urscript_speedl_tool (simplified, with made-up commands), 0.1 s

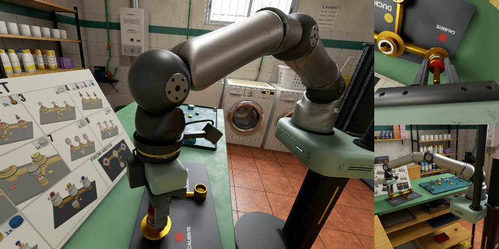R -30 264 225, 1 100 0, 43 0 -90, 29. Base. Camera 1210, 3 39 92, 100 -8 0

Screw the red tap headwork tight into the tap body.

speedl(in_tool([0.003, -0.001, 0.001, 0.00, 0.00, 2.07]), a=5)
rq_move(255)
set_base([0.000, 0.000, 0.00])
